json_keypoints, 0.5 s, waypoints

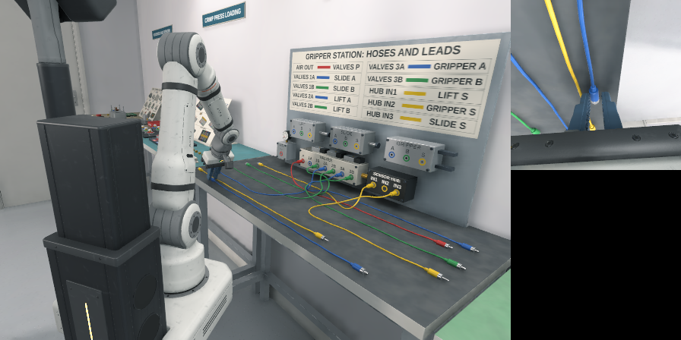R 501 125 22, 29 41 -86, -81 58 1, 16. Base. Camera -528 -422 408, 90 32 -30, 34 -94 2
{"arm": {"points": [466.1, 74.9, 125.6, 515.2, 114.1, 21.8, 486.0, 134.9, 22.1]}, "base": [0.0, 0.0, 0.000]}

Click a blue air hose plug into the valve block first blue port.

{"arm": {"points": [465.0, 75.5, 119.4, 514.2, 114.7, 15.6, 485.1, 135.5, 15.8]}}
